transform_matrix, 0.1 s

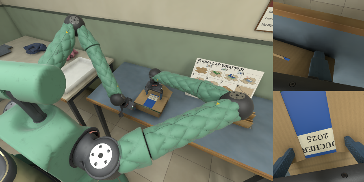R 688 -201 42, 1 0 -100, 6 100 0, 108. L 513 -115 40, 47 -25 -84, 16 97 -20, 0. Base. Camera -29 -444 830, 63 35 -70, 45 -89 -4
right matrix: -0.998 0.060 0.005 0.688 0.060 0.998 0.000 -0.201 -0.005 0.001 -1.000 0.042; gripper: 0.108
left matrix: -0.866 0.157 0.475 0.513 0.039 0.968 -0.250 -0.115 -0.498 -0.198 -0.844 0.040; gripper: 0.000
base: 0.000 0.000 0.000

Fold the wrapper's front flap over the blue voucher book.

right matrix: -0.998 0.058 0.002 0.687 0.058 0.998 0.001 -0.201 -0.001 0.001 -1.000 0.037
left matrix: -0.890 0.208 0.407 0.539 0.037 0.920 -0.390 -0.115 -0.455 -0.332 -0.826 0.061
